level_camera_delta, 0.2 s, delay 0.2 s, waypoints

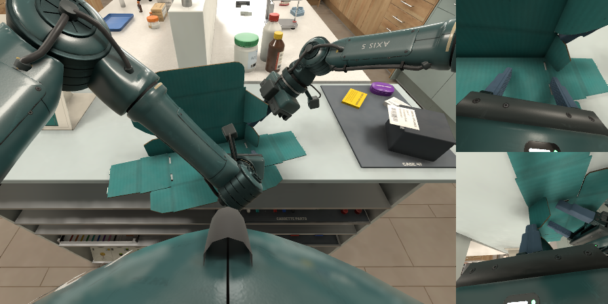R 65 375 426, -59 80 -5, 19 9 -98, 0. L 22 432 357, 1 58 82, 100 1 -2, 79. Base. Head 0 50. Camera 1349, 0 76 65, 100 0 0

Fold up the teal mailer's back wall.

R500502504499499500505 L500502503499500500501 B500500500
